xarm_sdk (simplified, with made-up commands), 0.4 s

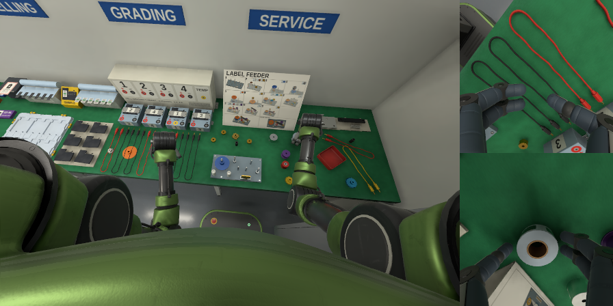R 608 -328 24, -1 0 -100, -89 45 0, 71, tips 0 -45 144, 12 43 145, -12 43 146. L 425 320 72, 1 -1 -100, 76 65 0, 28, tips 0 23 129, 12 -22 130, -12 -22 131. Base. Camera 94 6 843, 42 4 -91, 10 -100 0
right.set_servo_cartesian([608.5, -328.0, 23.9, 179.7, -0.3, -116.9])
right.set_gripper_position(477)
right.move_thumb(0.0, -44.6, 144.5)
right.move_index(11.5, 43.3, 145.4)
right.move_middle(-11.5, 43.3, 145.7)
left.set_servo_cartesian([425.2, 319.9, 72.0, 179.9, 0.5, 130.6])
left.set_gripper_position(187)
left.move_thumb(0.0, 22.9, 129.2)
left.move_index(11.5, -21.8, 130.4)
left.move_middle(-11.5, -22.0, 130.9)
base.move(0.0, 0.0, 0.0)

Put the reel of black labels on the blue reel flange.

right.set_servo_cartesian([608.2, -327.5, 18.3, 179.8, -0.3, -116.9])
right.set_gripper_position(475)
right.move_thumb(0.0, -44.6, 144.4)
right.move_index(11.5, 42.6, 146.0)
right.move_middle(-11.5, 43.4, 145.6)
left.set_servo_cartesian([425.0, 319.9, 72.1, 180.0, 0.5, 130.6])
left.set_gripper_position(188)
left.move_thumb(0.0, 22.5, 129.1)
left.move_index(11.5, -21.9, 130.4)
left.move_middle(-11.5, -22.2, 130.8)
